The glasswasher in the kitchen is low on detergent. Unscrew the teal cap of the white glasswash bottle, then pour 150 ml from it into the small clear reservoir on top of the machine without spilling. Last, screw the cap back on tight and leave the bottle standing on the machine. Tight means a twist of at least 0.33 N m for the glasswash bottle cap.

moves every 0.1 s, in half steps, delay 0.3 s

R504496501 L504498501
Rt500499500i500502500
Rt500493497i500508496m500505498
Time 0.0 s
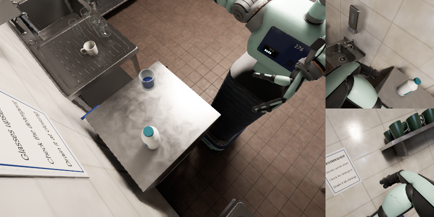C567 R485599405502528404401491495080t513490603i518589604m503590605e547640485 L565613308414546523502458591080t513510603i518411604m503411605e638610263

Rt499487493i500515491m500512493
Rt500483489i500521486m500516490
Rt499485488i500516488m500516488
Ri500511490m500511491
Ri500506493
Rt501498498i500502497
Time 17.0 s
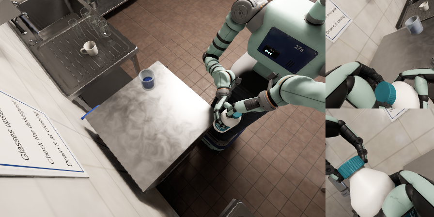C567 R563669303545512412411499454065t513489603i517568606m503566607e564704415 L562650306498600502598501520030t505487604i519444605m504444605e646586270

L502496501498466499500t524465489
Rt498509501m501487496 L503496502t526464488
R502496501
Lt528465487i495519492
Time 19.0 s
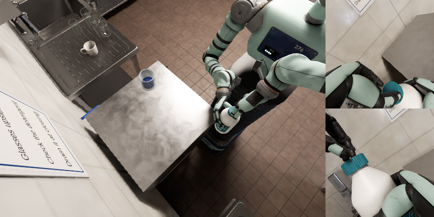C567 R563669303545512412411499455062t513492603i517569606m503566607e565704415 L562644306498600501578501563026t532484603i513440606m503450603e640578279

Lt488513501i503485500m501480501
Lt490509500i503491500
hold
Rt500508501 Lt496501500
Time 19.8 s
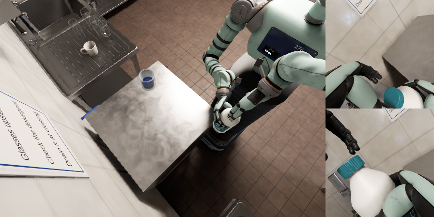C567 R563669303545512412411499455063t510492603i519568606m503566607e565704415 L562642306498600501578501563064t514499605i517422606m503423605e641578279

L503528502502500501500i500501500
L501518503t500489500i500506500m500504500
L501508503t500499500i500502500m500501500
Lt500493500i500504500m500503500
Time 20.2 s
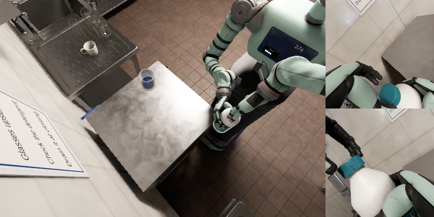C567 R563669303545512412411499455062t512492603i519568606m503566607e565704415 L563647305496600503578501563055t513494605i518426606m504428605e640580277

Lt500505500i500499500m500498500
hold
hold
Lt500497500i500504500m500505500
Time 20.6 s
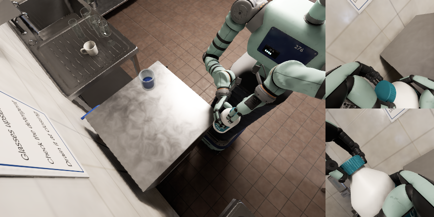C567 R563669303545512412411499455062t512492603i519568606m503566607e565704415 L562650305496600503578501563047t513490605i518429606m504430605e639582276

Lt500496500i500504500m500505500
Lm500505500
Lt500496500i500505500m500505500
Lt500496500i500505500m500505500
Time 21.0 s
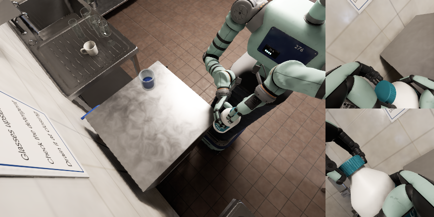C567 R563669303545512412411499455062t512492603i519568606m503566607e565704415 L562650305496600503578501563051t513493605i518429606m504429605e639582276

Li500505500m500505500
Lt500501500i500506500m500505500
Li500506500m500505500
Li500507500m500505500
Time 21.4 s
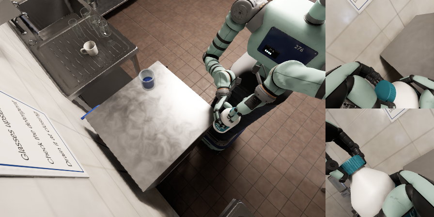C567 R563669303545512412411499455062t512492603i519568606m503566607e565704415 L562650305496600503578501563040t513489605i518435606m504436605e639582276

Li500502500m500505500
Lm500505500
Li500500499m500505500
Lt500490499i500510498m500502499
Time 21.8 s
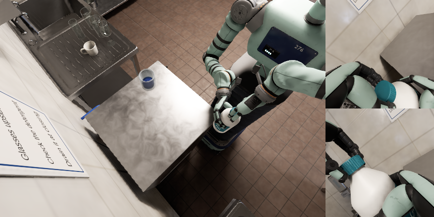C567 R563669303545512412411499455062t512492603i519568606m503566607e565704415 L562650305496600503578501563036t513490605i518441606m504442605e639582276

Lt501479496i499516495m500505497
Lt501477496i499516496m500506497
Lt501477495i499517495m500508497
hold
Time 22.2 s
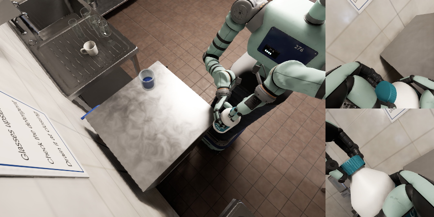C567 R563669303545512412411499455062t512492603i519568606m503566607e565704415 L562650305496600503578501563034t513490605i518442605m504445606e639582276

hold
L503498502500470500500t501477495i500518495
L502498501501436498500i499518494
L501496503504416498500t503473494i499519494m501509497
